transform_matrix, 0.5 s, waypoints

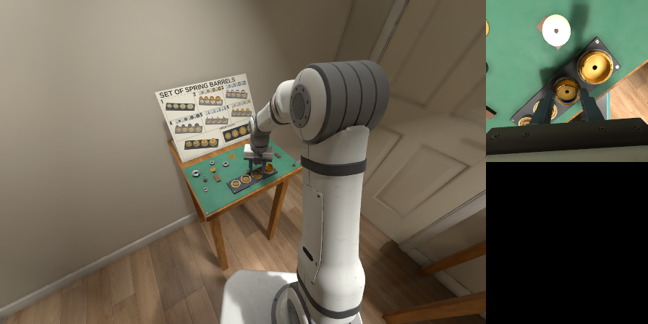R 530 128 43, 0 0 -100, -6 -100 0, 41. Base. Camera 5 155 595, 72 5 -70, 6 -100 0
matrix: 0.998 -0.055 0.001 0.530 -0.055 -0.998 0.000 0.128 0.001 0.000 -1.000 0.043; gripper: 0.041
base: 0.000 0.000 0.000

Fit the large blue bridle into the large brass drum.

matrix: 0.884 0.467 0.002 0.636 0.467 -0.884 0.003 0.117 0.003 -0.002 -1.000 0.057; gripper: 0.049
